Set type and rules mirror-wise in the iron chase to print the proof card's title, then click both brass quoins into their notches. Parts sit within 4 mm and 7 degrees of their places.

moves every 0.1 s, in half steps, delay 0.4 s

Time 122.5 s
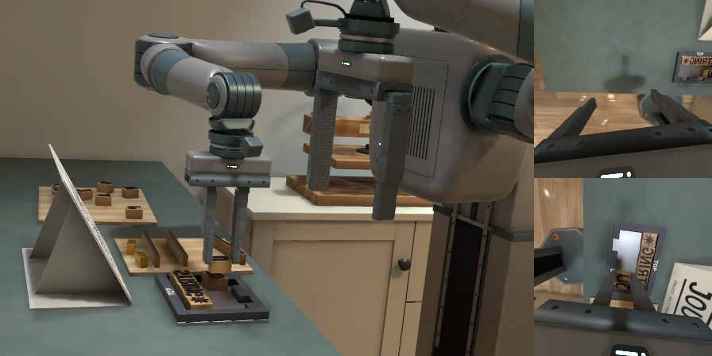C512 R492609573500600500404500471033e455536650 L530561490500600500453500588128e612516478

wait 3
R501498504
hold
R499498506
hold
R501498504
hold
hold
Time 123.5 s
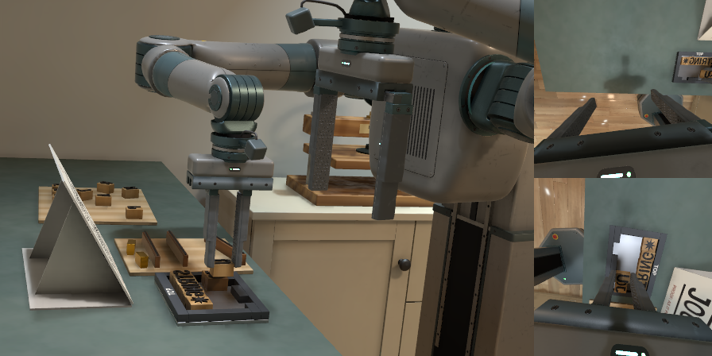C512 R493609571500600500405500470033e456537647 L530561490500600500453500588128e612516478

R500510502
R500524502
R501538504
R501544506
R501536506
R499526506
hold
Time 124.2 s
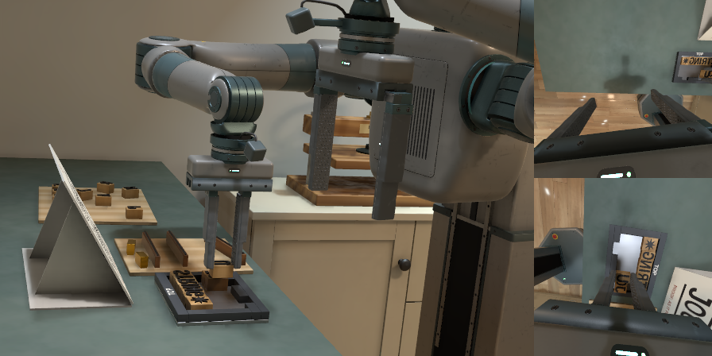C512 R492610571500600500405500470033e455537648 L530561490500600500453500588128e612516478

hold
hold
hold
R502498502500498500510
R502498502500498500505
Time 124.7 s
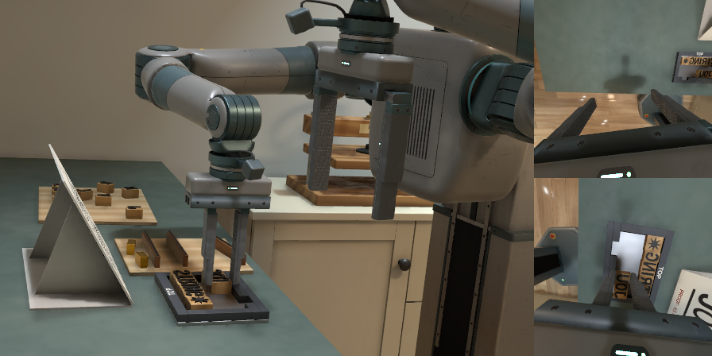C512 R492617572500600500405500470033e456542648 L530561490500600500453500588128e612516478

hold
hold
hold
hold
hold
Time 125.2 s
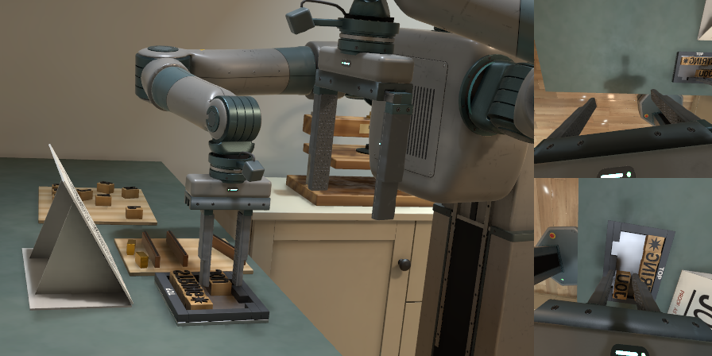C512 R492617572500600500405500469043e456542648 L530561490500600500453500588128e612516478

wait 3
R501478504
R499460506500502500500
R488452526498504500500
R476458554500508500508
R456468594500512500500
R440478626500516500500
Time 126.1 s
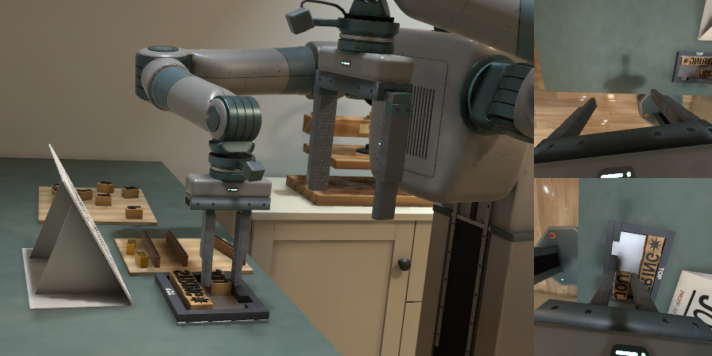C512 R492617572500600500405500469038e456542648 L530561490500600500453500588128e612516478

R426484653500520500500e460484662
R419486670500522500500
R416488679500524500500
R415488683502524500500
R413492685502524500500
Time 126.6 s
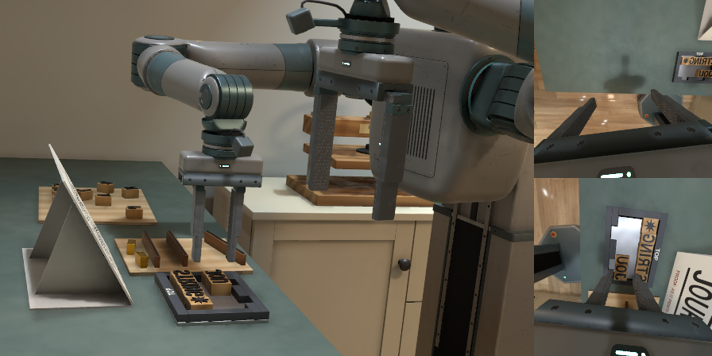C512 R487610583500600500403500474046e451537660 L530561490500600500453500588128e612516478

R413492685502524500500e523492705
R413494685502524500500e539492702
R413494685502524500500e552494694
R413496685502524500500e567498686
R413498685502524500500e575500675
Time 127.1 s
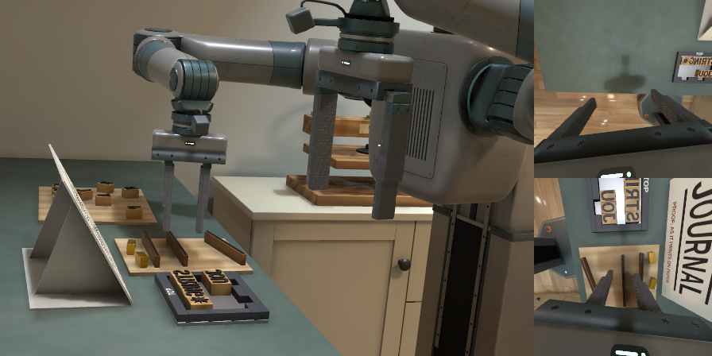C512 R471608616499600499401499489046e447535698 L530561490500600500453500588128e612517478

R413498685502524500500e581500660
R413498685502524500500e587500645
R413500685502524500500e588502628
R413500683500524500500e588502614
R413502683500524502500e583502597
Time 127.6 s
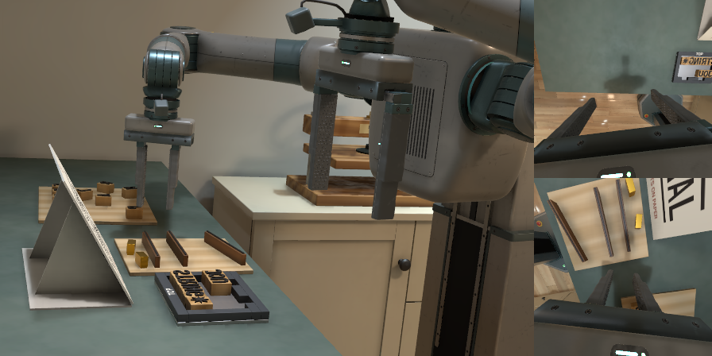C512 R453607651500600499400500505046e457534736 L530561490500600500453500588128e612516478

R413502683502524502500e575500582
R413502683502524502500
R414504681502524502500
R424506665502522502500
R435508641502520502500
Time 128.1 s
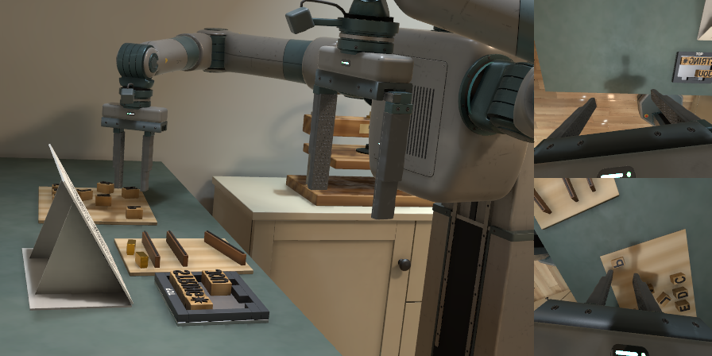C512 R436607686501600499402501521046e475535762 L530561490500600500453500588128e612516478

R451508607502514502500
R464506572502510502500
R480504539
hold
hold
